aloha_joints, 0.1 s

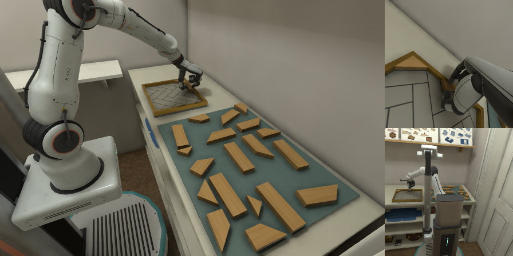R joints -36 25 95 -45 37 46, 646 362 870, 1 0 -100, 100 10 1, 12, tips 24 42 156, 25 87 157, 9 64 89, -14 61 80, -31 60 72. Torso joints 404. Base. Camera 274 -530 1326, 31 73 -61, 92 -40 0
[-0.625, 0.428, 1.660, -0.786, 0.650, 0.811, 0.09, 0.024, 0.042, 0.156, 0.025, 0.087, 0.157, 0.009, 0.064, 0.089, -0.014, 0.061, 0.080, -0.031, 0.060, 0.072, 0.404, 0.000, 0.000, 0.000]

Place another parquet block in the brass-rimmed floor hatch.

[-0.625, 0.430, 1.658, -0.787, 0.651, 0.813, 0.11, 0.024, 0.041, 0.156, 0.025, 0.088, 0.157, 0.009, 0.064, 0.089, -0.014, 0.061, 0.079, -0.031, 0.060, 0.072, 0.404, 0.000, 0.000, -0.001]
